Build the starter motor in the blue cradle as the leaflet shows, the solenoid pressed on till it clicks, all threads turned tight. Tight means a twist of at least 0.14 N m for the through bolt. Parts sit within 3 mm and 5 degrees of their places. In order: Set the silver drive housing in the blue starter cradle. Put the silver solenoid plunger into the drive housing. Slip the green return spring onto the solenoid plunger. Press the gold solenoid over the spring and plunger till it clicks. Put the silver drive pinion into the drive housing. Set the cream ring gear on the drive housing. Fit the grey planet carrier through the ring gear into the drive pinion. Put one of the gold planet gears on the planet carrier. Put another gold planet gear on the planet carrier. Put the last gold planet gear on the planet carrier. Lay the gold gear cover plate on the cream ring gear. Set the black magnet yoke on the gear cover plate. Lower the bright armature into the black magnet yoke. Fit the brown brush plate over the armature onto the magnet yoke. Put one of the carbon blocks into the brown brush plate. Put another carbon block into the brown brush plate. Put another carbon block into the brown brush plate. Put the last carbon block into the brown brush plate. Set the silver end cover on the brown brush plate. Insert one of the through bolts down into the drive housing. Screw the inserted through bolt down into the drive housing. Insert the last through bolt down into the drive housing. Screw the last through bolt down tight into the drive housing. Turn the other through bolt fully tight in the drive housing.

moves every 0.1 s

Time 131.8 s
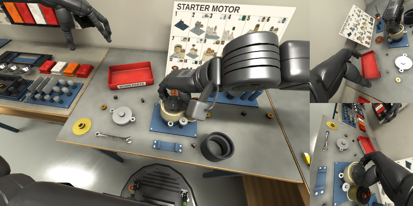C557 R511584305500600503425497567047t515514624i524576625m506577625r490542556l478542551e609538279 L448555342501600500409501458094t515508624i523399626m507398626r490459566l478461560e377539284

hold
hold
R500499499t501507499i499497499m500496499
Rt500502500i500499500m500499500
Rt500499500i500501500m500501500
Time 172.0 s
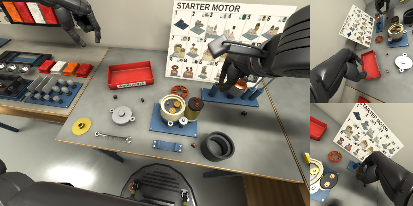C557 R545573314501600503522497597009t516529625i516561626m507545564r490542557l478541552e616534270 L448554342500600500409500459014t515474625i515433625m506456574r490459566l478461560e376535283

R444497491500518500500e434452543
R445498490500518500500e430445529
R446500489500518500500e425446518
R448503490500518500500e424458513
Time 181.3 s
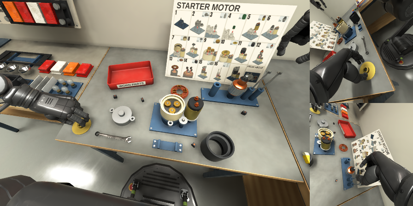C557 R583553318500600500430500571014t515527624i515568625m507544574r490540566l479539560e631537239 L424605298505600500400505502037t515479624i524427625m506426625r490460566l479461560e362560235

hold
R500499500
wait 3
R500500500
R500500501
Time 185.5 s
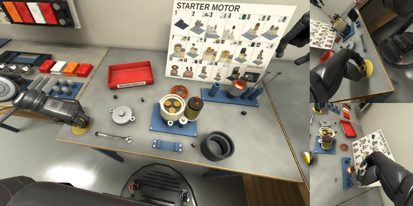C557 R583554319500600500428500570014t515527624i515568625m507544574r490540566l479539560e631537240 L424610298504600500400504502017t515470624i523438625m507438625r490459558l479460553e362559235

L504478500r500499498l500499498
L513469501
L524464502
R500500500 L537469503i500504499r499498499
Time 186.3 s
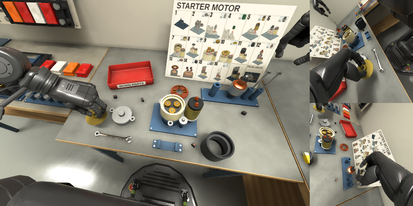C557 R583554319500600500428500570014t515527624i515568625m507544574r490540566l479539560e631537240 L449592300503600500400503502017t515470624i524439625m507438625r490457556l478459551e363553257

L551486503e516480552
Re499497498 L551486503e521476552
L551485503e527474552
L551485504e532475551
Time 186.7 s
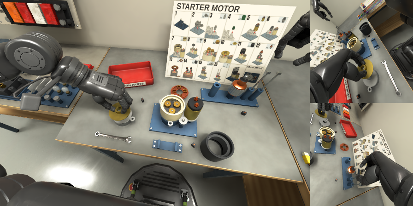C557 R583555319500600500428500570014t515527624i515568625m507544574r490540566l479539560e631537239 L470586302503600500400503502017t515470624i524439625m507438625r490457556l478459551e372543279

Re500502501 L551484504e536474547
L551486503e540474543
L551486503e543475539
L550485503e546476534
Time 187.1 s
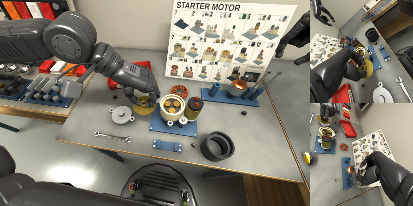C557 R583554319500600500428500570014t515527624i515568625m507544574r490540566l479539560e631537239 L491581303503600500400503502017t515470624i524439625m507438625r490457556l478459551e388533297

L549486503e546478529
L542492502e541485523
L534499502e533490517
L519507501
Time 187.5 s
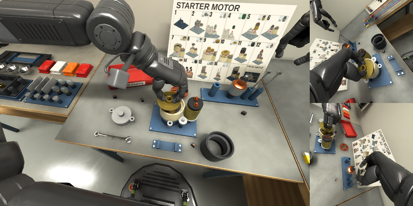C557 R583554319500600500428500570014t515527624i515568625m507544574r490540566l479539560e631537239 L507577304503600500400503502017t515470624i524439625m507438625r490457556l478459551e405526307

L508512500
L500509499
L499503499
hold
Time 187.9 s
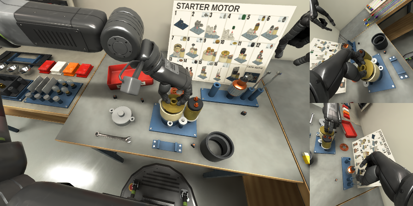C557 R583555319500600500428500570014t515527624i515568625m507544574r490540566l479539560e631537239 L511581305504600500400504502017t515470624i524439625m507438625r490457556l478459551e408527309

hold
hold
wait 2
L497498499
hold
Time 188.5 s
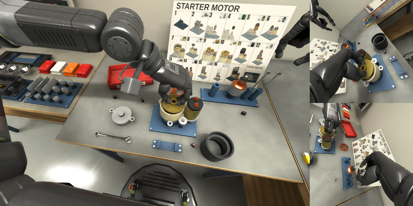C557 R583555319500600500428500570014t515527624i515568625m507544574r490540566l479539560e631537239 L511582305504600500400504502017t515470624i524439625m507438625r490457556l478459551e408527309

hold
hold
L498501499502500500500
L498502499504500500500
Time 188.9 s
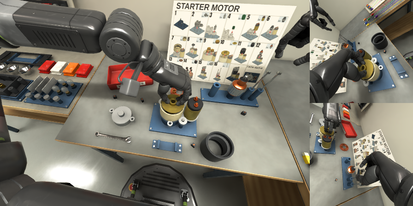C557 R583555319500600500428500570014t515527624i515568625m507544574r490540566l479539560e631537239 L511582305504600502400503502017t515470624i524439625m507438625r490457556l478459551e407527309

L498504499
L498506499502500500500
L498507499
L499506499
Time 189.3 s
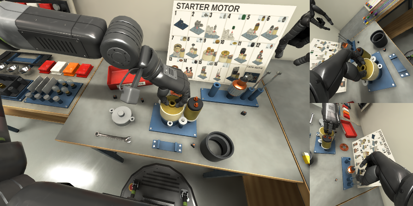C557 R583555319500600500428500570014t515527624i515568625m507544574r490540566l479539560e631537239 L511584305503600505400503502017t515470624i524439625m507438626r490457556l478459551e407527309

hold
hold
hold
L499499499t500493498i499503499m499505498
Lt500498500i500501500m500502500
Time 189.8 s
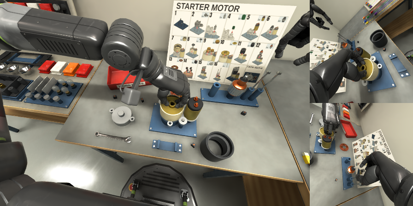C557 R583555319500600500428500570014t515527624i515568625m507544574r490540566l479539560e631537239 L511585305503600505400503502017t515470624i524438625m506438626r490457556l478459551e408527309

Lt500501500i500499500m500499500
Lt500501500i500498500
Lt500501500i500498500m500498500
Lt500502500i500497500m500497500
Lt500506500i500494500m500493500r500501501l500501501
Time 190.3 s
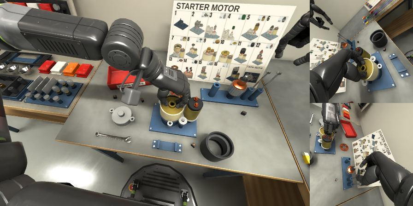C557 R583555319500600500428500570014t515527624i515568625m507544574r490540566l479539560e631537239 L511585305503600504400503502022t515473624i524436625m506436626r490457556l478459551e408527309

Lt500507500i500493500m500492499r500501502l501502503
Lt500504500r500502506l501502505
Lr500501504
Li500498500r500501507
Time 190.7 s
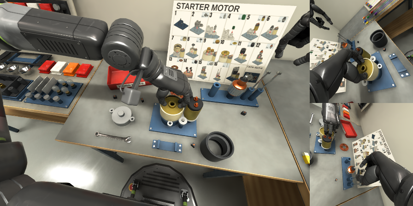C557 R583555319500600500428500570014t515527624i515568625m507544574r490540566l479539560e631537239 L511585305503600505400503502035t515478624i524429625m506428625r490459560l479461555e408527309

L499494499r500501505l500499503
L499489499l500500504
L499487499l500500503
L498489500r500500501
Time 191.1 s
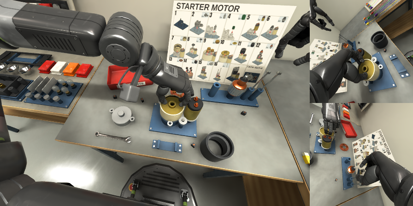C557 R583555319500600500428500570014t515527624i515568625m507544574r490540566l479539560e631537239 L511582305504600505400503502035t515478624i524428625m506428625r490460565l478461559e407526308

L498493500
hold
hold
hold
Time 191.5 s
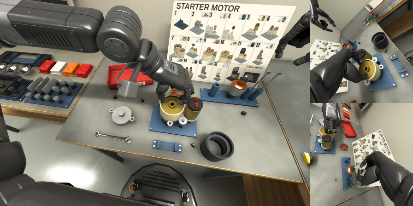C557 R583555319500600500428500570014t515527624i515568625m507544574r490540566l479539560e631537239 L511581305503600505400503502035t515478624i524428625m506428625r490460566l478461559e407526308

L500488498t500506500i499494500m500494500
L500476498500499500500t500512500i499489500m500489500e502487495
L504462495500498500500t500517500i500484500m500484500e505479493
L509455491499498500500t500518500i500483500m500483500e510477494
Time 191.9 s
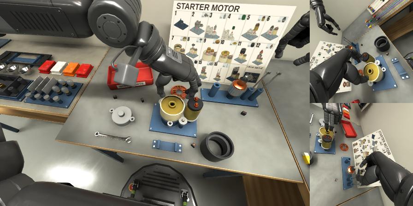C557 R583555319500600500428500570014t515527624i515568625m507544574r490540566l479539560e631537239 L512570304503600504400503500061t515491625i524415625m506415625r490460566l478461559e408521306

L518456482499497501500t500518500i500482500m500482500e520473496
L527464475499495501500t500515499m500485500e530467495
L534476469499494501500i500493500e538465494
L538488465499495500500i500496500e543468493
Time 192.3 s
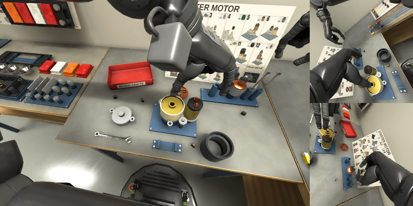C557 R583555319500600500428500570014t515527624i515568625m507544574r490540566l479539560e631537240 L524557294501600503400502493095t515508624i524399625m507397625r490460566l478461559e419508304

L539499464499495500500e547471491
L538509465499494500500e549474489
L535520468499494500500e549479488
L530531473499495500500e547485489
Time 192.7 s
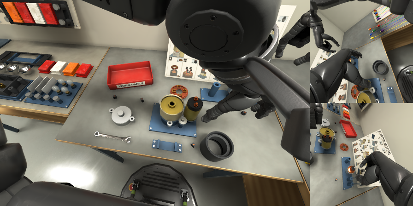C557 R583554319500600500428500570014t515527624i515568625m507544574r490540566l479539560e631537240 L539562280500600502401501486096t515509624i524397625m507397625r490460566l478461559e439497300

L521541479499496500500e543491491
L512547487499497500500e537497494
L505549493e531504499
L501547497499499499500e526510505
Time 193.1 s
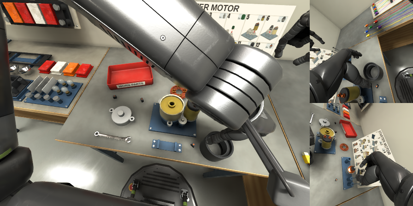C557 R583555319500600500428500570014t515527624i515568625m507544574r490540566l479539560e631537240 L544582275500600500402500482096t515509624i524397625m507397625r490460566l478461559e454496298

L499536499
L498522500500499500500
L498511499
L499503499
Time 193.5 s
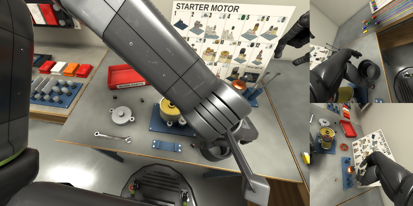C557 R583555319500600500428500570014t515527624i515568625m507544574r490540566l479539560e631537240 L544591275500600500402500481096t515509624i524397625m507397625r490460566l478461559e460501300

hold
hold
hold
L498505501500499499500
L498512502e502516512
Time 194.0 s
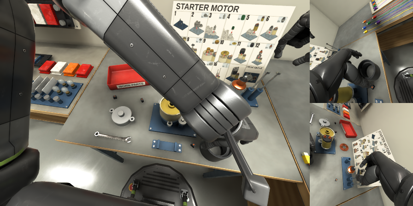C557 R583555319500600500428500570014t515527624i515568625m507544574r490540566l479539560e631537240 L544592275500600500402500481096t515509624i524397625m507397625r490460566l478461559e460501301

L498516501e503524517
L499516500e505523515
L499513499e505519511
L499509499e503515509
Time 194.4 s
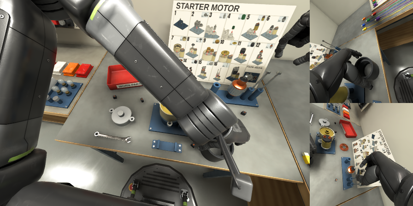C557 R583554319500600500428500570014t515527624i515568625m507544574r490540566l479539560e631537240 L544598276500600500402500480096t515509624i524397625m507397625r490460566l478461559e461510307

L499504498e502509505
hold
hold
hold
Lt500495501i500502500m500503500
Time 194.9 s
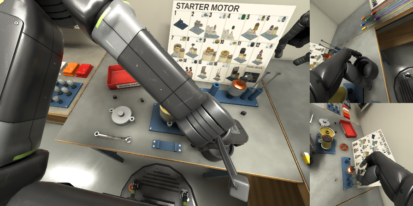C557 R583555319500600500428500570014t515527624i515568625m507544574r490540566l479539560e631537240 L544600276500600500402500480096t515509624i524397625m507397625r490460566l478461559e462512308

Lt500493501i500504500m500505500
Li500504500m500505500
Lt500495500i500504500m500505500
Lt500497500i500505500m500505500
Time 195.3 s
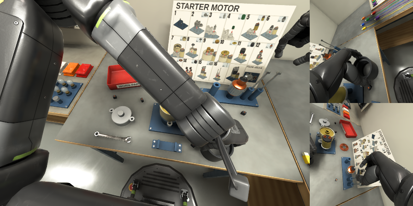C557 R583555319500600500428500570014t515527624i515568625m507544574r490540566l479539560e631537240 L544600276500600500402500480083t515501625i524403626m506403625r490460566l478461559e462512308

Lt500497500m500505500
Lt500496500i500504500m500505500
Lt500501500i500504500m500505500
Li500504500m500505500
Li500501500m500500501
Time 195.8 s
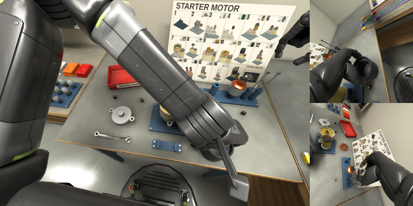C557 R583555319500600500428500570014t515527624i515568625m507544574r490540566l479539560e631537240 L544600276500600500402500480078t515501624i524408625m506408625r490460566l478461559e462512308

Lt501488501i500504501m500505500r500500499l501500499
Lt501476500i499509501m500510499r500500497l501500497
Lt502468498i499514500m500515498
Li499515500r500500497
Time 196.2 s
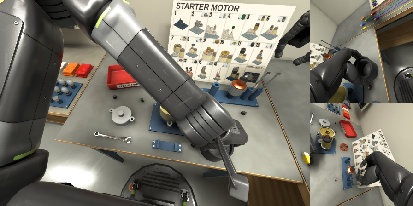C557 R583554319500600500428500570014t515527624i515568625m507544574r490540566l479539560e631537240 L544600276500600500402500481074t515498625i524409626m506409625r490460564l479461557e462512308

Lm500515498r500500497l501500498
Ll501499498
Lr500500497l500499498
Lr500500497l500500498
L499494501
L500484503r500499497l500499498
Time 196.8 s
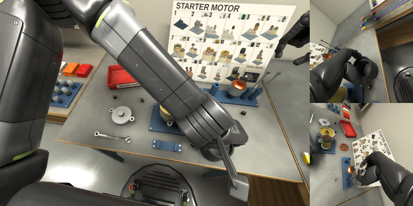C557 R583555319500600500428500570014t515527624i515568625m507544574r490540566l479539560e631537240 L544599276500600500402500481073t515498625i524409626m507409625r490460559l479460553e461512308

L504471510
L507461520
L510453528t500471498r500499499l500499499
L511452532
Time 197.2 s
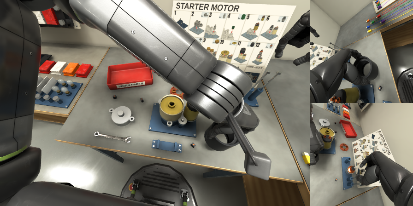C557 R583554319500600500428500570014t515527624i515568625m507544574r490540566l479539560e631537240 L547587283500600500402500480073t516498625i524409626m507409625r490459557l478459552e455505305

L512452533
L511455533r499499499
L507455532
L498455531e489504504
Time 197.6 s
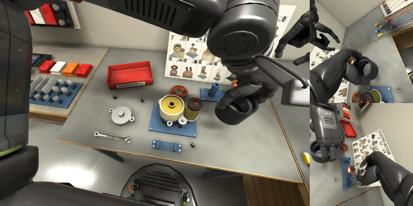C557 R583555319500600500428500570014t515527624i515568625m507544574r490540566l479539560e630537239 L552569297500600500402500480073t515498625i524409626m507409625r490458556l478458551e451506306

L483461525e477500502
L464473516e464500501
L450485508e453502500
L444493502e448504497
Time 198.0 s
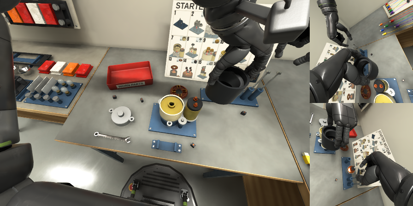C557 R583555319500600500428500570014t515527624i515568625m507544574r490540566l479539560e630537239 L542558305501600500402501480073t515498625i524409626m507409625r489458556l478458551e436507307

L444496499e447506494
L444499497e447510492
L451506498e453513492
L460518498e462516494
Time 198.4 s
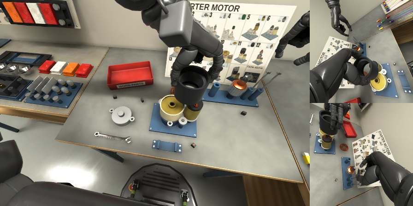C557 R583554319500600500428500570014t515527624i515568625m507544574r490540566l479539560e631537239 L518559305501600500402501480073t515498625i524409626m507409625r489458556l478458551e415511304

L473524498e476514497
L486522499e488510500
L496513499e498505502
Le501502502
